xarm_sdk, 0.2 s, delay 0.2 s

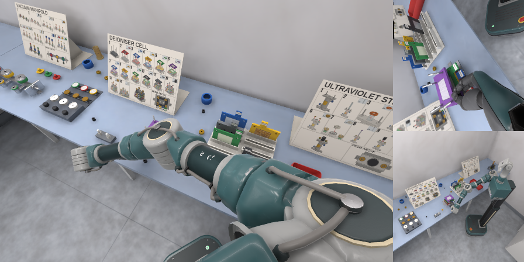R 566 -22 99, 64 -76 -13, -51 -29 -81, 0, tips 15 45 123, 24 46 122, 5 57 126, -10 43 55, -22 42 51. Base. Head -27 55. Camera 119 -33 717, 51 -26 -82, -45 -89 0
arm.set_servo_cartesian([565.7, -21.7, 99.4, -99.0, -35.3, -134.9])
arm.set_gripper_position(0)
arm.move_thumb(15.2, 44.8, 123.5)
arm.move_index(24.4, 46.0, 121.8)
arm.move_middle(5.1, 57.4, 126.3)
arm.move_ring(-10.4, 43.3, 55.4)
arm.move_little(-22.1, 42.1, 50.8)
base.move(0.0, 0.0, 0.0)
head.move(-26.8, 55.0)

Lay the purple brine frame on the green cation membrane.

arm.set_servo_cartesian([565.3, -21.1, 89.0, -98.9, -35.3, -134.9])
arm.move_thumb(19.9, 74.7, 107.4)
arm.move_index(19.9, 37.1, 116.8)
arm.move_middle(4.3, 27.3, 104.9)
arm.move_ring(-10.5, 43.6, 55.0)
arm.move_little(-21.7, 42.0, 50.9)
